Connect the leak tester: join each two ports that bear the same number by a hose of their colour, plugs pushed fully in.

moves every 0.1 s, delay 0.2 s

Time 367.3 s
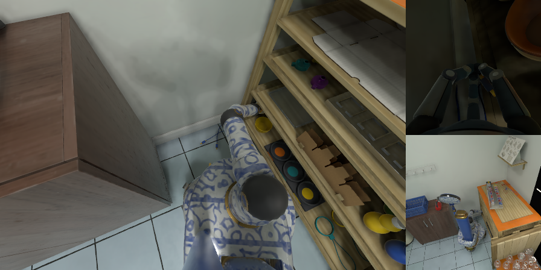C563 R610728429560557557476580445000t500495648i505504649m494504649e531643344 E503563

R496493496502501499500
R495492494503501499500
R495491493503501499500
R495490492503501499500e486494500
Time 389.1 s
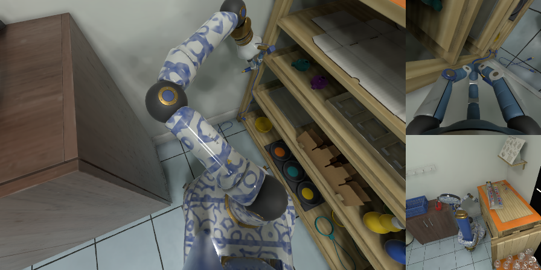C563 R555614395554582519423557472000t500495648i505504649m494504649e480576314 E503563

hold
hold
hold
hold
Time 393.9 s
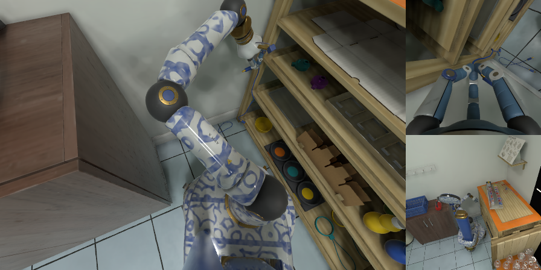C563 R555614394554582519423557472000t500495648i505504649m494504649e480576314 E503563

hold
hold
hold
hold
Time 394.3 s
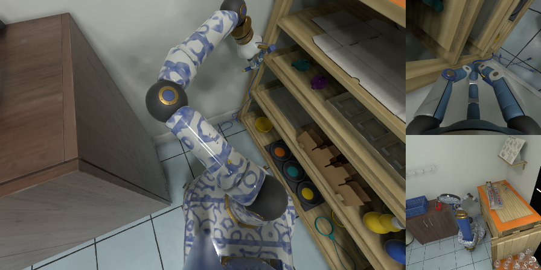C563 R555614394554582519423557472000t500495648i505504649m494504649e480576314 E503563

hold
hold
hold
hold
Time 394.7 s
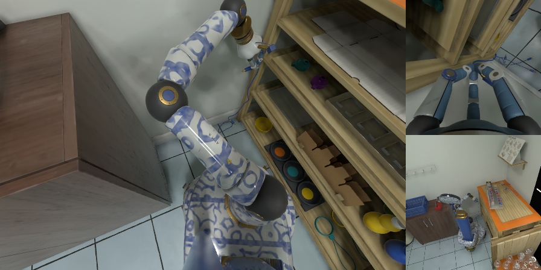C563 R555614394554582519423557472000t500495648i505504649m494504649e480576314 E503563

hold
hold
hold
hold
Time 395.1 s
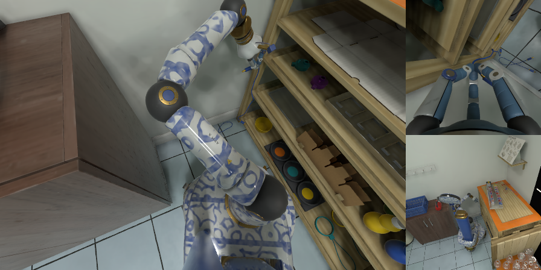C563 R555614394554582519423557472000t500495648i505504649m494504649e480576314 E503563

hold
hold
hold
hold
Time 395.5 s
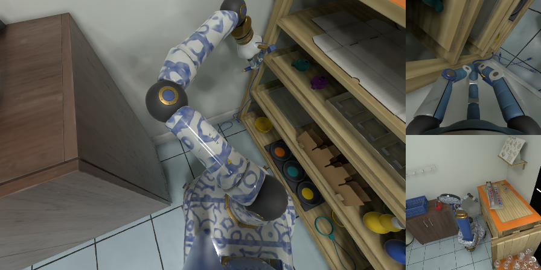C563 R555614394554582519423557472000t500495648i505504649m494504649e480576314 E503563

hold
hold
hold
hold
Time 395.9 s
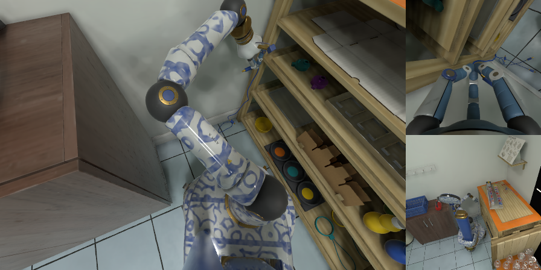C563 R555614394554582519423557472000t500495648i505504649m494504649e480576314 E503563

hold
hold
hold
hold
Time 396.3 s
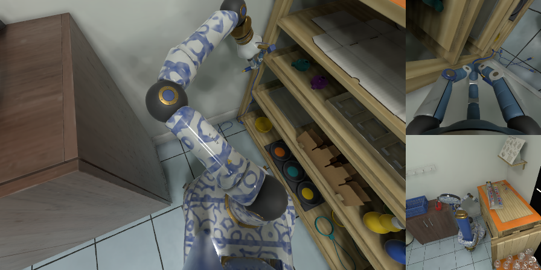C563 R555614394554582519423557472000t500495648i505504649m494504649e480576314 E503563

hold
hold
hold
hold
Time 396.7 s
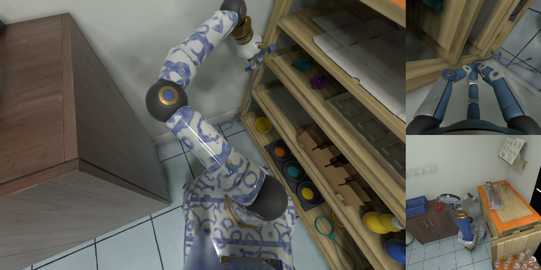C563 R555614394554582519423557472000t500495648i505504649m494504649e480576314 E503563

hold
hold
hold
hold
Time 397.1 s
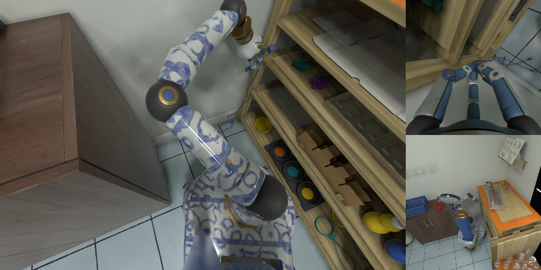C563 R555614394554582519423557472000t500495648i505504649m494504649e480576314 E503563

hold
hold
hold
hold
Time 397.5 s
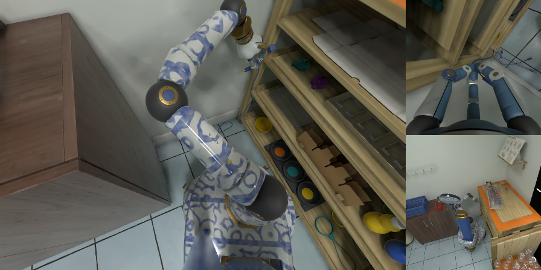C563 R555614394554582519423557472000t500495648i505504649m494504649e480576314 E503563

hold
hold
hold
hold
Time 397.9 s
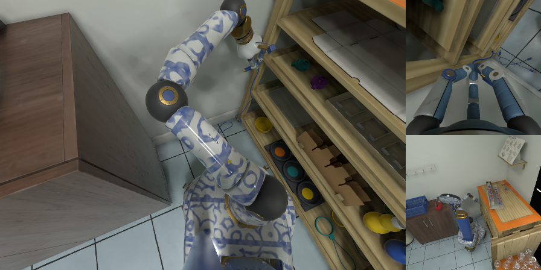C563 R555614394554582519423557472000t500495648i505504649m494504649e480576314 E503563

hold
hold
hold
hold
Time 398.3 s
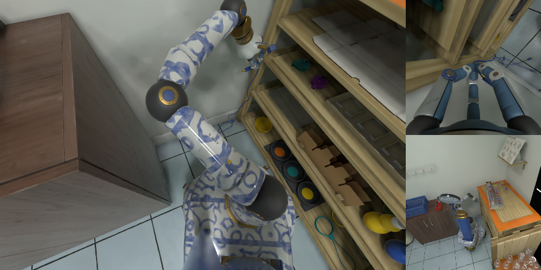C563 R555614394554582519423557472000t500495648i505504649m494504649e480576314 E503563

hold
hold
hold
hold
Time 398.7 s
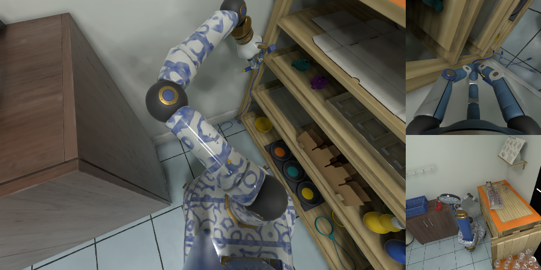C563 R555614394554582519423557472000t500495648i505504649m494504649e480576314 E503563

hold
hold
hold
hold
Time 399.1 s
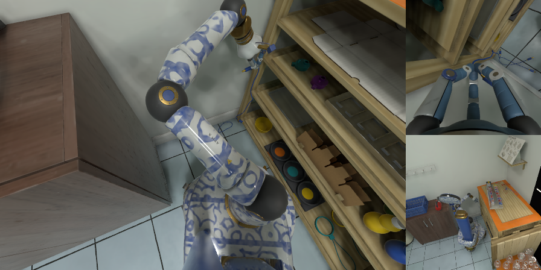C563 R555614394554582519423557472000t500495648i505504649m494504649e480576314 E503563

hold
R499499497500500502500
R498497493499500504500
R497495487498500506500
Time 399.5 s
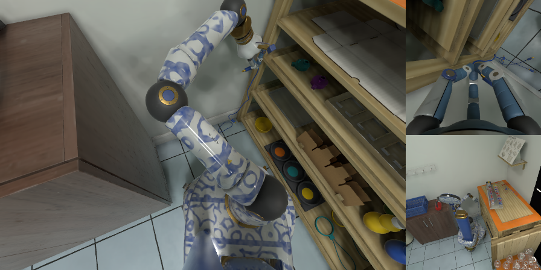C563 R555614394554582519423557472000t500495648i505504649m494504649e480575314 E503563

R495494483498500507500
R495494480497500508500
R495493479497500509500
R495493480497501509500
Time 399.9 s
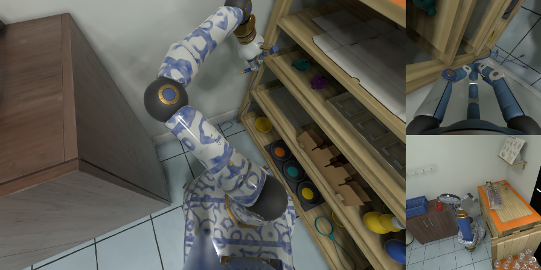C563 R553612388546587517418549471000t500495648i505504649m494504649e481569310 E503563

R495494481497500509500
R496496485497500507500
R498497491498500504500
R499498496
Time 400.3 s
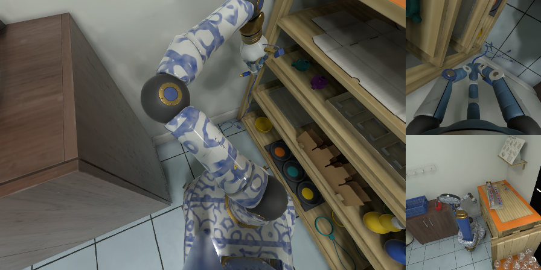C563 R550610380534593513412537469000t500495648i505504649m494504649e483562305 E503563

hold
hold
hold
hold
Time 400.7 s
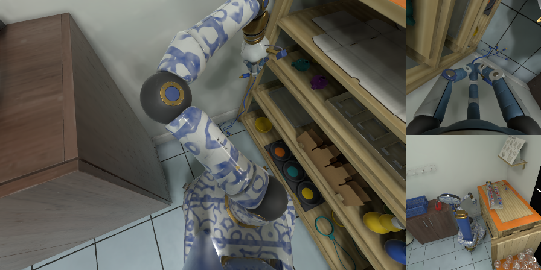C563 R550609378532594512412534468000t500495648i505504649m494504649e484561305 E503563

hold
hold
hold
R500498500
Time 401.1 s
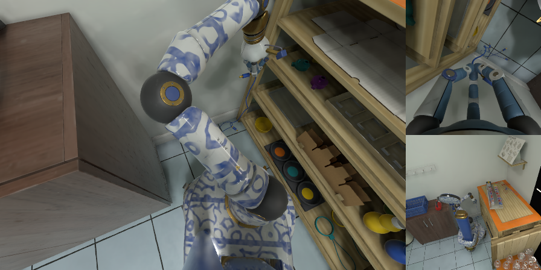C563 R550609378532594512412534468000t500495648i505504649m494504649e484561305 E503563

R500494500e501493500
R500489500e501488500
R500485500e500484501
R500482500e500481501
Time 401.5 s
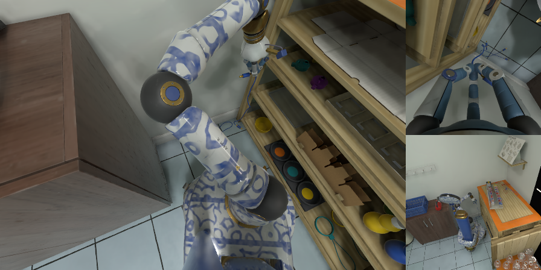C563 R550609378532594512412534468000t500495648i505504649m494504649e484560305 E503563

R500478500e501479500
R500474500e502479500
R500475500e501480500
R500479500e501480501
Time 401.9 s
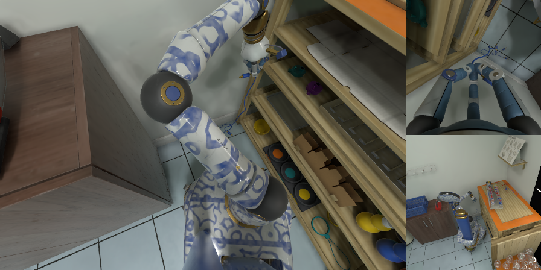C563 R550608378532594512412534468000t500495648i505504649m494504649e484560305 E503563

R500481500e500480500
R500480500e500479500
R500479500e500479500
R500480500e500480501
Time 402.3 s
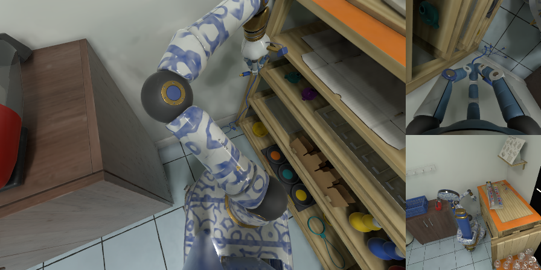C563 R550607378532594512412534468000t500495648i505504649m494504649e484559305 E503563

R500479500e500480501
R500480500e500479500
R500480500e501479500
R500480499e501480500
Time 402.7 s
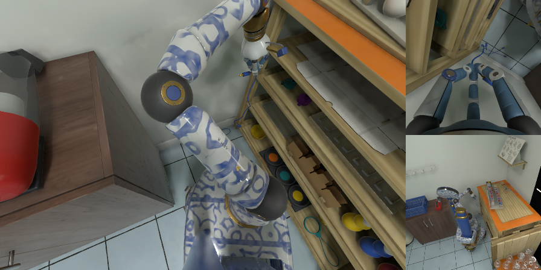C563 R550607378532594512412534468000t500495648i505504649m494504649e484560305 E503563

R500480499e500481501
R501480500e500480501
R501479500e501479501
R500480500e500480500
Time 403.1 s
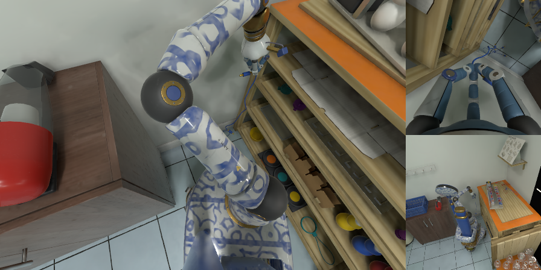C563 R550607378532594512412534468000t500495648i505504649m494504649e484559305 E503563

R500479500e500480500
R500481500e500480501
R500481500e500480501
R500479500e501479500
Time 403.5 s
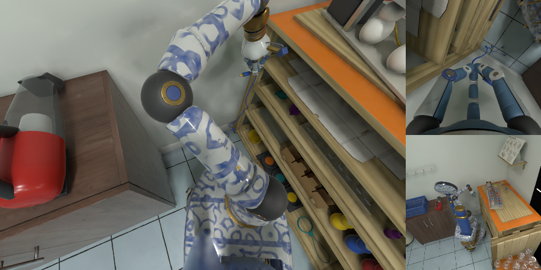C563 R550607378532594512412534468000t500495648i505504649m494504649e484560305 E503563

R500480500e501480500
R500482500e500481501
R500480500e500480501
R500478500e500479500
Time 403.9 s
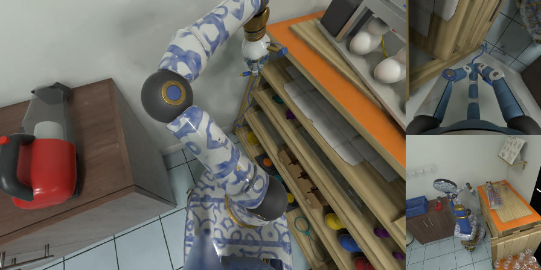C563 R550607378532594512412534468000t500495648i505504649m494504649e484559305 E503563

R500478500e500479500
R500480500e500479500
R500483500e500480501
R500486500e499482501
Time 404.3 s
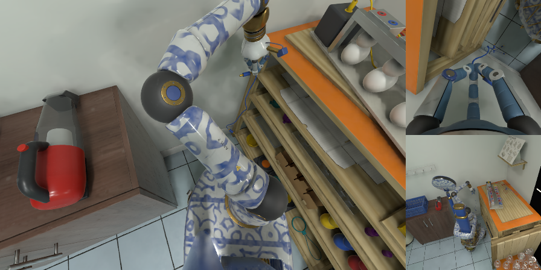C563 R550607378532594512412534468000t500495648i505504649m494504649e484560305 E503563

R500490500e499488501
R500494500e500494500
hold
hold
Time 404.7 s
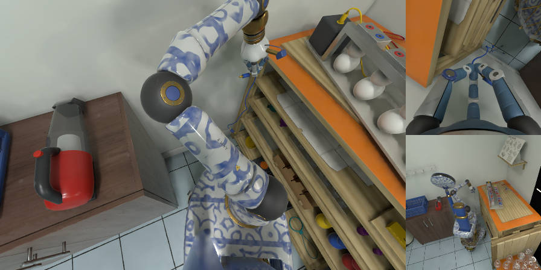C563 R550609378532594512412534468000t500495648i505504649m494504649e484561305 E503563

hold
hold
hold
hold
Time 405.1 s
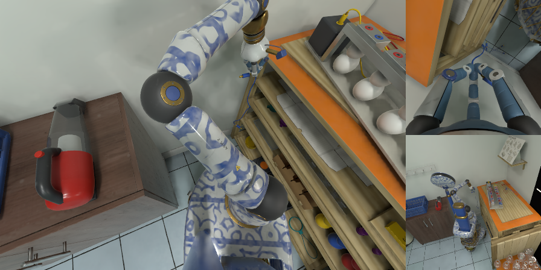C563 R550609378532594512412534468000t500495648i505504649m494504649e484561305 E503563

hold
hold
R500497499
R500493499e500494500
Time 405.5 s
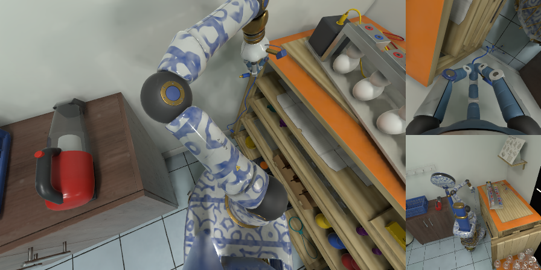C563 R550609378532594512412534468000t500495648i505504649m494504649e484561305 E503563

R500489500e500489501
R500486500e500484501
R500482500e500481501
R500478500e501478501
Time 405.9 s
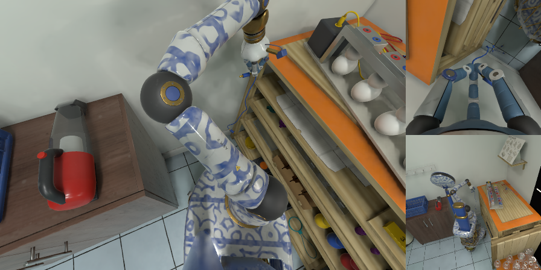C563 R550609378532594512412534468000t500495648i505504649m494504649e484560305 E503563

R500474500e502477500
R500474500e502478500
R500477500e501480501
R500479500e500480501
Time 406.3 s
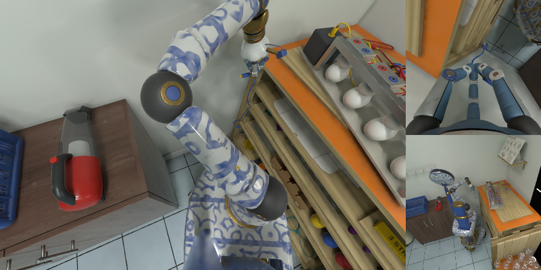C563 R550608378532594512412534468000t500495648i505504649m494504649e484560305 E503563

R500480500e500479501
R500479500e501478500
R500480500e501479500
R500479500e500480501
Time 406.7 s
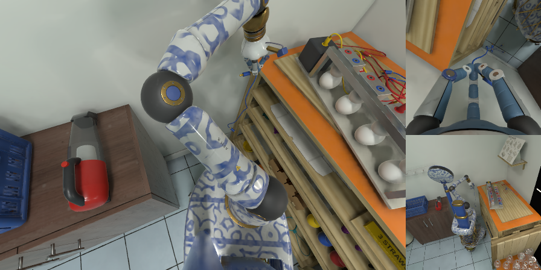C563 R550607378532594512412534468000t500495648i505504649m494504649e484559305 E503563

R500478500e500479501
R501479500e500479500
R501479499e501479500
R500479500e501480500
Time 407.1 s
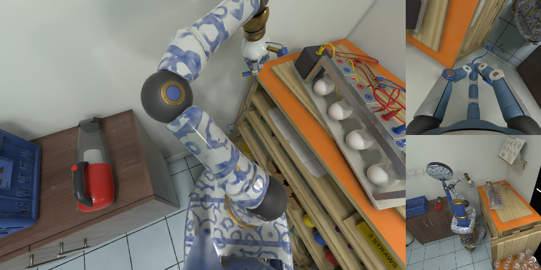C563 R550607378532594512412534468000t500495648i505504649m494504649e484560305 E503563

R500482500e500482501
R500482500e500481501
R500480500e500480500
R500479500e500480500
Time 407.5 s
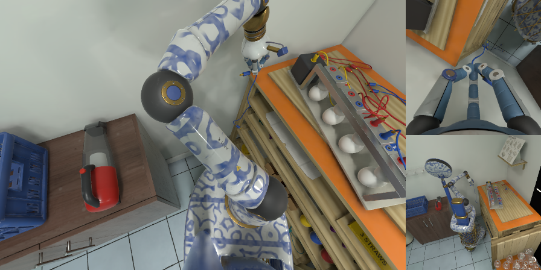C563 R550607378532594512412534468000t500495648i505504649m494504649e484559305 E503563

R500480500e500480500
R500481500e500480500
R500480500e500480500
R500480500e500480500
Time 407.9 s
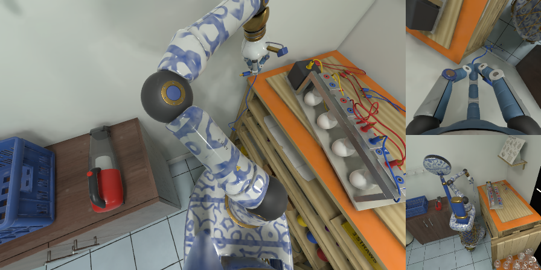C563 R550607378532594512412534468000t500495648i505504649m494504649e484560305 E503563

R500480500e500480500
R500480500e500480500
R500480499e500480500
R500479499e500480500
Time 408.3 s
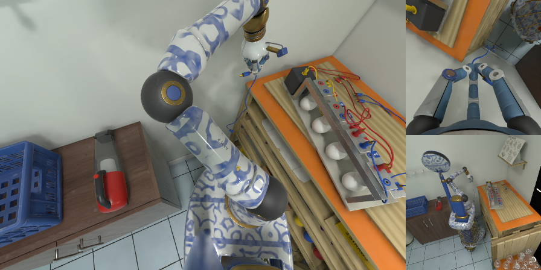C563 R550607378532594512412534468000t500495648i505504649m494504649e484560305 E503563

R500480500e500480501
R500482500e500480501
R501486500e499482501
R500491500e500488501
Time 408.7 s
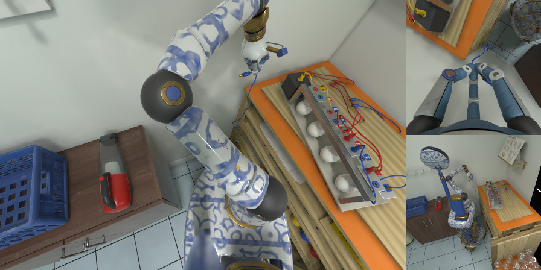C563 R550608378532594512412534468000t500495648i505504649m494504649e484560305 E503563

R500495500e500495500
hold
hold
hold
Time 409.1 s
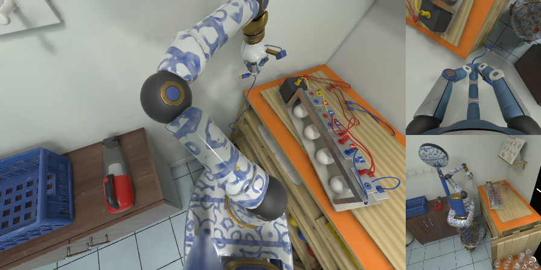C563 R550609378532594512412534468000t500495648i505504649m494504649e484561305 E503563

hold
hold
hold
hold
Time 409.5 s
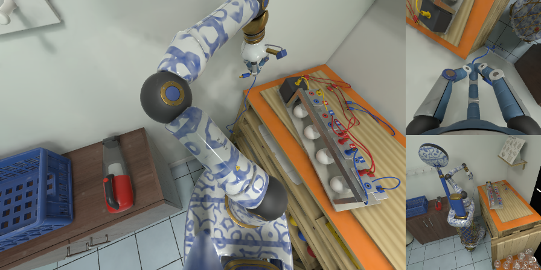C563 R550609378532594512412534468000t500495648i505504649m494504649e484561305 E503563

hold
hold
hold
hold
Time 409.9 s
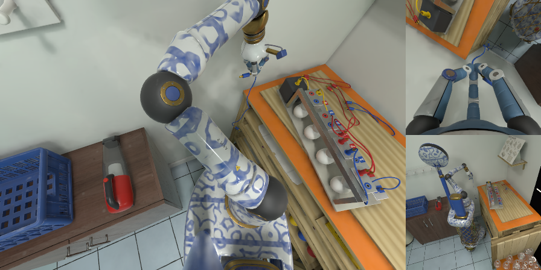C563 R550609378532594512412534468000t500495648i505504649m494504649e484561305 E503563

hold
hold
R500500500500500501500
R500504501500501502500
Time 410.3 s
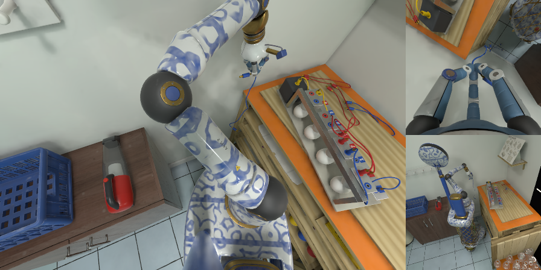C563 R550609378532594512412534468000t500495648i505504649m494504649e484561305 E503563

R501511502500502505500
R502519503501503509500
R501527503501504514500e517488508
R499533504502505518500e523484509
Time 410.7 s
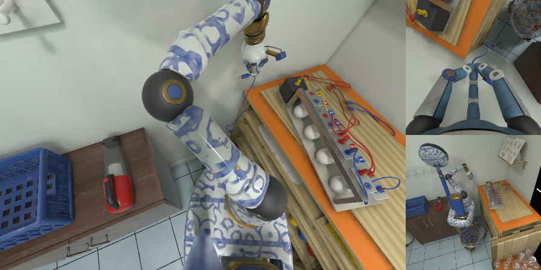C563 R550612378527596511409529470000t500495648i505504649m494504649e486560307 E503563

R496535505503507520500e526484510
R491536505504509523500e531483509
R485534505505511526500e535481507
R481529506507513527500e538479505
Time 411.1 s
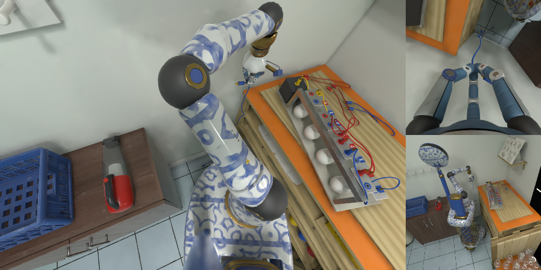C563 R548628380501599513402504480000t500495648i505504649m494504649e497554311 E503563

R477522508508513526500e540478501
R474514509509514525500e541478496
R472505510509515523500e541478490
R471496510509515522500e541478485
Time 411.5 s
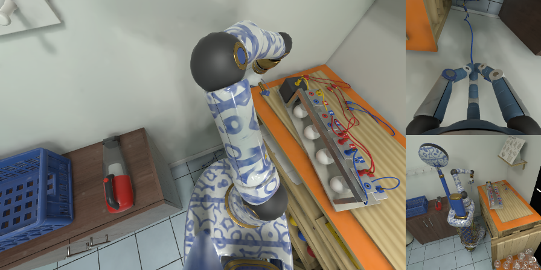C563 R537640384467591525406466497000t500495648i505504649m494504649e514545312 E503563

R470486508509515521500e539479479
R470478505508516519500e535480473
R472472502507516516500e532480468
R483470502507518511500e526482464
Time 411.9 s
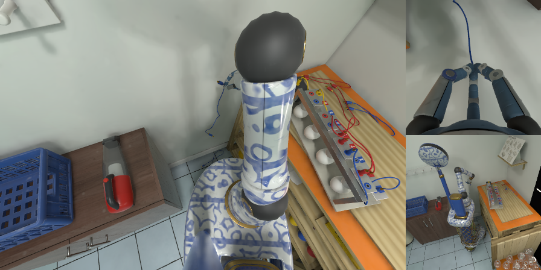C563 R524636388448572546422438511000t500495648i505504649m494504649e530536304 E503563

R507475504506524502500e520485462
R532484503502529493500e514488464
R548493497498531488500e508492469
R552500488494529486500e504495473
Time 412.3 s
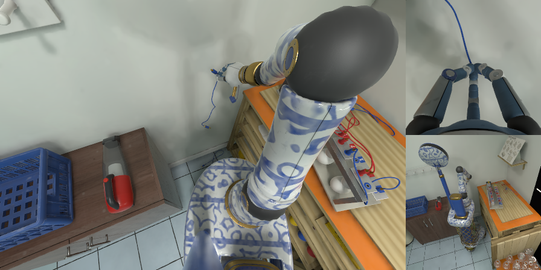C563 R522625391461562567435429528000t500495648i505504649m494504649e540529288 E503563

R549503477491527487500
R544503468489525488500
R537503462487523489500
R530504460486520491500
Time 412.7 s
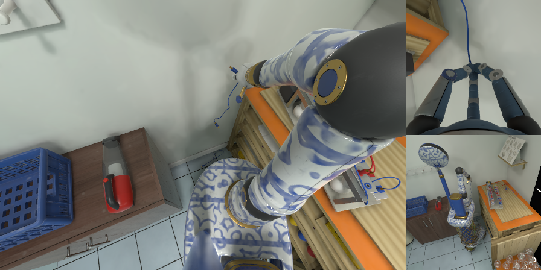C563 R545625384503572569442445560000t500495648i505504649m494504649e541527277 E503563

R523504460487517493500
R517502463488514494500e496499487
R512502468489511495500e494499491
R509502474491508497500
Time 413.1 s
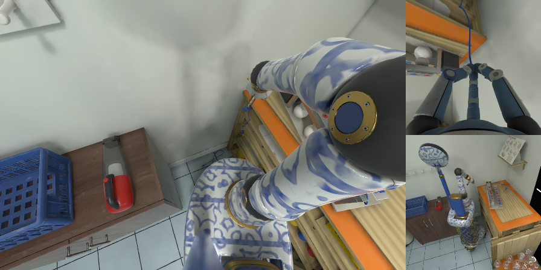C563 R558627365529582550456465583000t500495648i505504649m494504649e540526269 E503563

R505501482493506498500
R503500490
R501500497498501499500
hold
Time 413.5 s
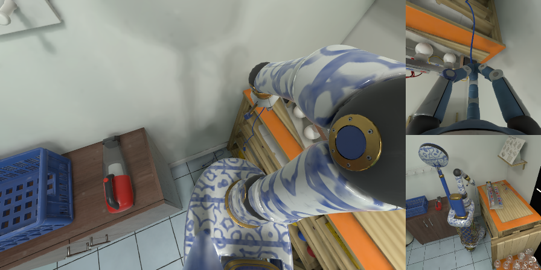C563 R562628355538585536465477591000t500495648i505504649m494504649e539526266 E503563

hold
hold
hold
hold
